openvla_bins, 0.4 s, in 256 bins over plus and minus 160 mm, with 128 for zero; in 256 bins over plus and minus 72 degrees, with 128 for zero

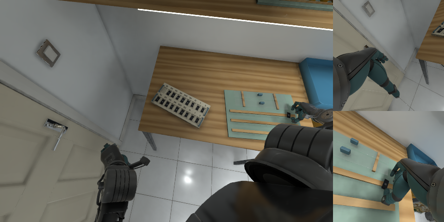R 719 20 782, -1 40 92, 34 -86 38, 28, tips 16 17 107, 16 77 108, 7 43 74, -10 40 66. L -181 185 549, 0 41 91, 71 65 -29, 96, tips 15 12 123, 21 -106 124, 4 -106 125, -13 -107 122. Base. Head -45 66. Camera 756, 0 -41 -91

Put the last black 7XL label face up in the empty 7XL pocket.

128 133 142 128 129 129 76 128 128 128 128 128 128 128 128 128 128 128 128 128 128 128 128 128 128 255 128 128 128 128 128 128 128 128 128 128 128 128 128 128 128 128 128
